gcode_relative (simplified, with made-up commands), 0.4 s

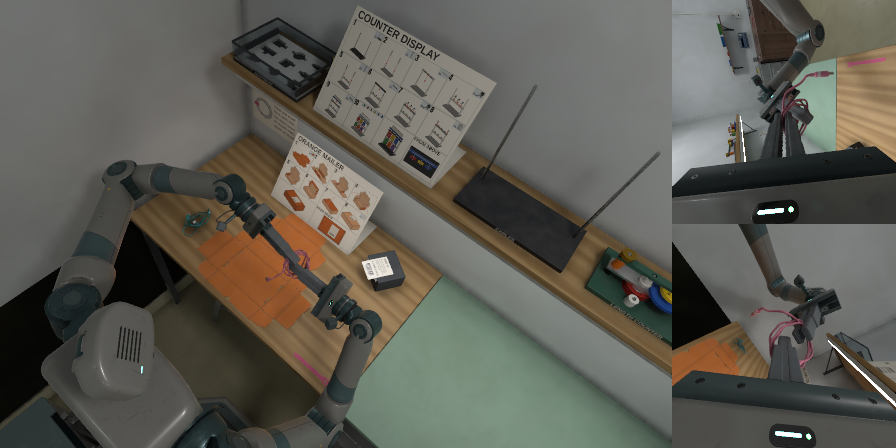R 536 -5 1215, 1 100 0, 62 -1 78, 0. L 534 -6 1254, 0 -93 -38, 0 38 -93, 6. Base. Camera 70 -391 2308, 49 29 -82, 64 -76 11

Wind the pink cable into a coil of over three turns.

T1 G91 G1 X0.5 Y-7.2 Z-0.3
T2 G91 G1 X0.0 Y0.0 Z0.0 A0.0 B0.0 C0.0 S0.0
